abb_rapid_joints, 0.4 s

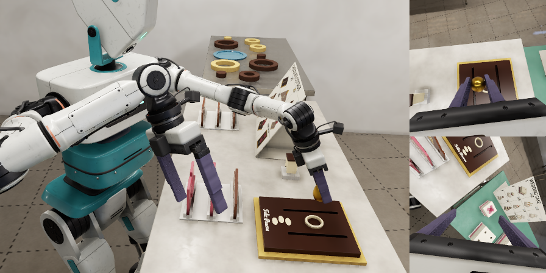R joints 107 47 -78 107 -91 96 -14, 508 -199 268, 40 3 -91, 88 -29 38, 128. L joints 79 15 -62 60 -136 97 67, 679 192 115, 35 22 -91, 53 -85 0, 42. Torso joints 324. Base. Camera 832 -705 736, -46 75 -47, 84 54 2
T_ROB_R: MoveAbsJ [107.1,46.6,-78.1,106.5,-91.4,96.3,-14.1], vmax, fine, tool0;
T_ROB_R: g_MoveTo 128.0;
T_ROB_L: MoveAbsJ [78.8,14.8,-61.8,59.5,-136.1,96.6,66.6], vmax, fine, tool0;
T_ROB_L: g_MoveTo 41.5;
Set_torso [324.0];
Set_base [0.0,0.0,0.0];

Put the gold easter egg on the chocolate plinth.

T_ROB_L: MoveAbsJ [76.4,11.2,-63.9,56.6,-137.5,91.8,66.2], vmax, fine, tool0;
T_ROB_L: g_MoveTo 37.7;
